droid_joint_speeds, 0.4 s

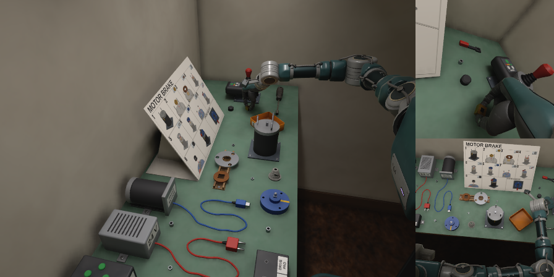R joints 44 79 -48 87 50 -65 62, 530 -554 22, 0 0 -100, 68 -73 0, 7, tips 15 30 124, 16 60 126, 6 44 67, -10 41 59, -22 40 53. Torso joints 616. Base. Camera 387 577 682, 23 -77 -59, -96 -26 -4

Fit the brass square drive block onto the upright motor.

[0.16, 0.11, 0.14, 0.31, 0.11, -0.37, -0.02, 1.00, 0.000, 0.000, 0.000, 0.000, 0.000, 0.000, 0.000, 0.001, -0.004, 0.000, 0.001, -0.002, -0.001, 0.002, -0.004, 0.000, 0.000, 0.000, 0.000]
